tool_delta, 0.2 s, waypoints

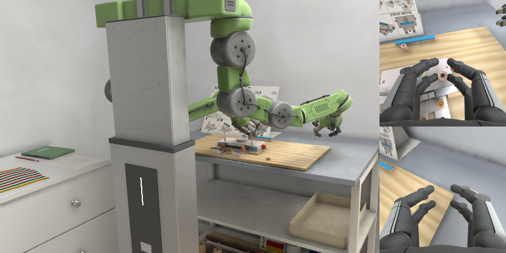R 586 385 1593, 7 64 77, 100 0 -10, 31, tips 18 -24 147, 18 23 147, -18 23 146, -18 -23 147. L 271 376 1621, 58 65 49, 63 2 -77, 15, tips 19 15 146, 18 -16 147, -18 -16 147, -18 16 147. Base. Camera 485, -1 21 98, 100 5 0

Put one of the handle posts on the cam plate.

R500500500500499500499t500500500i500500500m500500500r500500500 L490500509500500500499t500501500i500500500m500505499r500495499 B500500500
